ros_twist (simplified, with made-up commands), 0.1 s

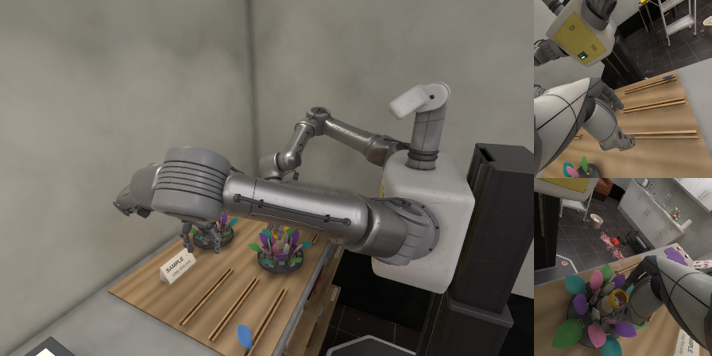R 433 39 127, 1 0 -100, -49 87 0, 23, tips 14 23 134, 16 76 136, 7 49 68, -11 46 60. L 555 280 180, 0 -1 -100, 91 42 0, 38, tips 12 -13 134, 16 -88 135, 7 -47 80, -11 -44 71. Base. Camera 100 726 641, 44 -81 -38, -88 -47 -3

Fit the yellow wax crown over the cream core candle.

right_twist: {linear: {x: -0.005, y: 0.002, z: -0.005}, angular: {x: 0.00, y: 0.00, z: 0.00}}
right_gripper: {position: 0.009}
right_thumb: {thumb_x: 0.000, thumb_y: 0.000, thumb_z: 0.000}
right_index: {index_x: 0.000, index_y: 0.000, index_z: 0.000}
right_middle: {middle_x: 0.000, middle_y: 0.000, middle_z: 0.000}
right_ring: {ring_x: 0.000, ring_y: 0.000, ring_z: 0.000}
left_twist: {linear: {x: 0.000, y: 0.000, z: 0.000}, angular: {x: 0.00, y: 0.00, z: 0.00}}
left_gripper: {position: 0.038}
left_thumb: {thumb_x: 0.000, thumb_y: 0.000, thumb_z: 0.000}
left_index: {index_x: 0.000, index_y: 0.000, index_z: 0.000}
left_middle: {middle_x: 0.000, middle_y: 0.000, middle_z: 0.000}
left_ring: {ring_x: 0.000, ring_y: 0.000, ring_z: 0.000}
cmd_vel: {linear: {x: 0.000, y: 0.000}, angular: {z: 0.00}}
